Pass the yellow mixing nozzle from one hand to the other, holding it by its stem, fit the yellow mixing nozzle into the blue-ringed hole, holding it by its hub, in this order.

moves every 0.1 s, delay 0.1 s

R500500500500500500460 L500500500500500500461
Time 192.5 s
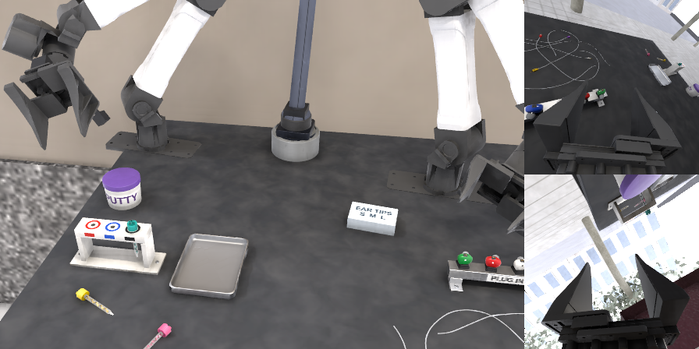C533 R412627460513536408594467501075 L579629412433536435426473561074

R502499496501498501460 L499500501499502498500
R506497489502495504460 L497500503498505495500
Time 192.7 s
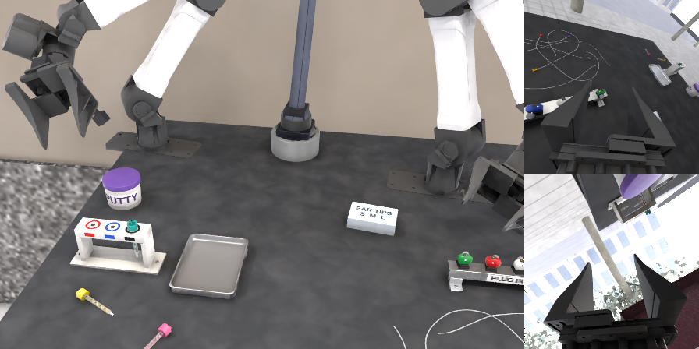C533 R412627459514536408594467502049 L579629412433536435426474562042

R511494475505490509477 L495499505497510489500
R514490460508485514500 L492498507495515482500
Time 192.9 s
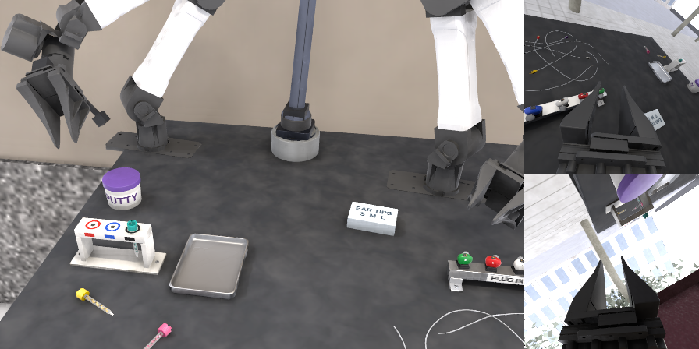C533 R415627456519541411595470507026 L578629413432539438428480566036

R517488449509481517500 L489497509494520478500
R519491445510479518500 L486497511493523476500
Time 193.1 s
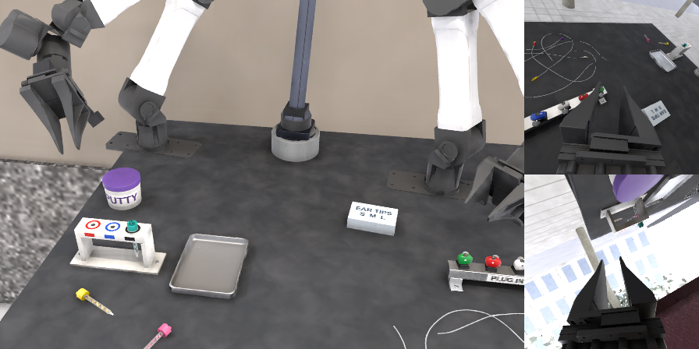C533 R418626447526549417596480518026 L576628415431547445435493575036

R522496443510478519500 L486496511492524475500
R522501444510478519500 L486496512491523475500
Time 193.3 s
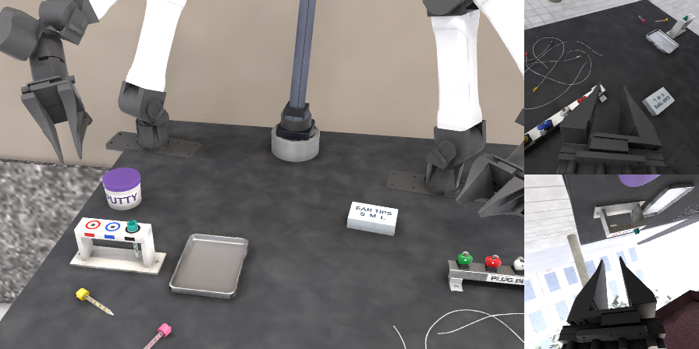C533 R422625436531558425594490532026 L573628417431555453447506585036

R524507445512478518500 L486496512490524475500
R524514447513478518500 L487496512488524476500
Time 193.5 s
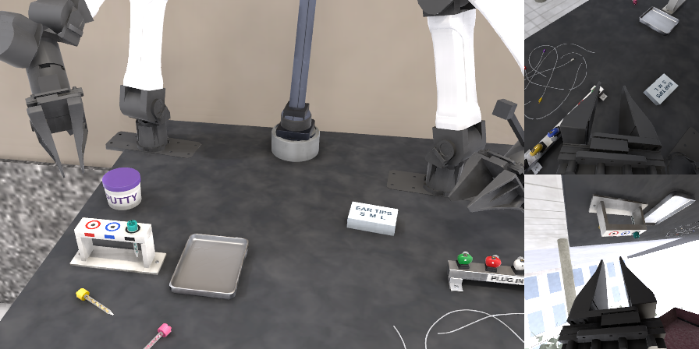C533 R427625425534568435589499546026 L570627419434563459463520591036

R525523447513477519500 L487496512487524476500
R525530448513477519500 L487496512487524477500
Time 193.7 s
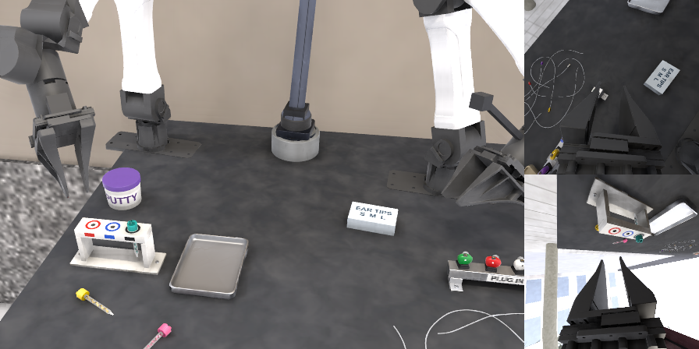C533 R432630412534579449578507562026 L567627422440571465487535593036

R523534453513477518500 L487495511486524477500
R520536458513478517500 L488495511485524478500
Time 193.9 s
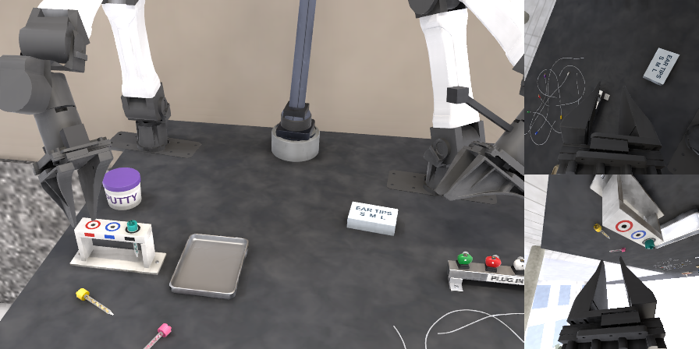C533 R436635404532585457570510571026 L565626423443575467503542591036

R515532468511483514500 L488495512485523479500
R510524480508488510500 L487496511484523479500
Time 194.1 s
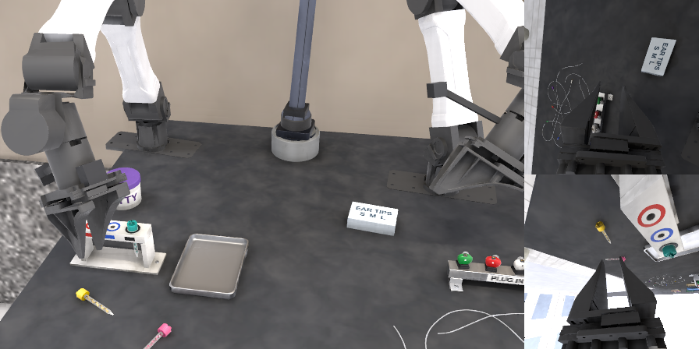C533 R438641397528590467559511580026 L562626425449579467522549584036

R506515490505493506500 L486495511482523480500
L487493508482523481500
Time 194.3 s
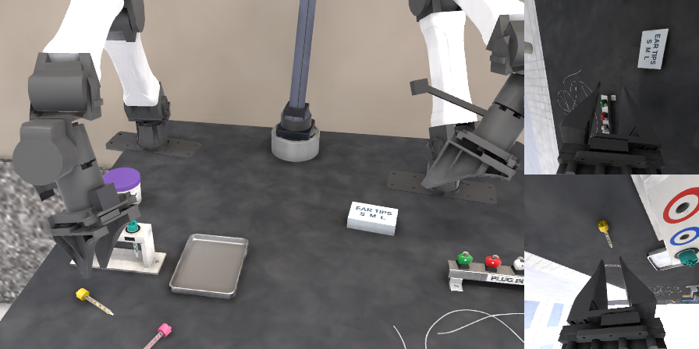C533 R440643395526592471555511583026 L559625428454582467542553574036

R501505498 L491493505484518484500
L494494501488513488500
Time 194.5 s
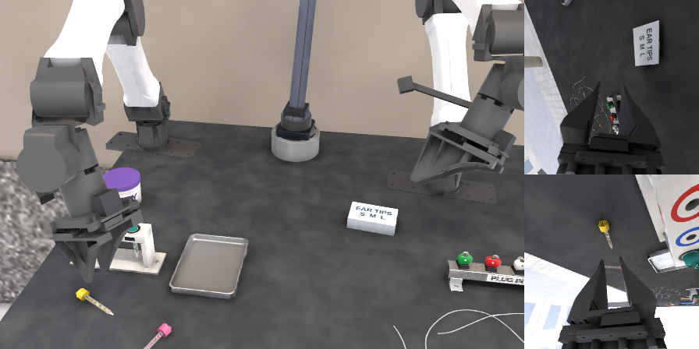C533 R440644395525592471555511583026 L557625430458584465556555562036

L497496499492508493500
L499496497494504496500
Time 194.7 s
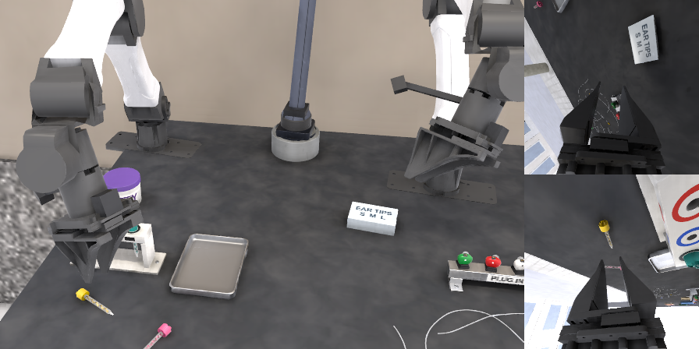C533 R440644395525592471555511583026 L556625431460584464563554556036

hold
hold
